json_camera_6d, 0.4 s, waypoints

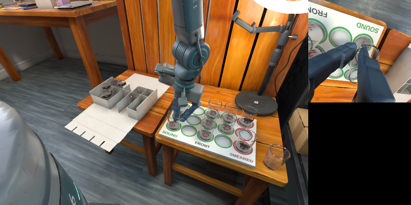R 87 52 594, -4 75 66, -89 -32 31, 8. Base. Camera 901, -7 -78 -62
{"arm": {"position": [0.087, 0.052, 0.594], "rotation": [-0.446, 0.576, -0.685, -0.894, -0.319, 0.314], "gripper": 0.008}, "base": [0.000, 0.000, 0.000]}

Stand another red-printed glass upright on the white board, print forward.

{"arm": {"position": [0.087, 0.054, 0.595], "rotation": [-0.446, 0.575, -0.686, -0.894, -0.319, 0.314], "gripper": 0.023}, "base": [0.000, 0.000, 0.000]}
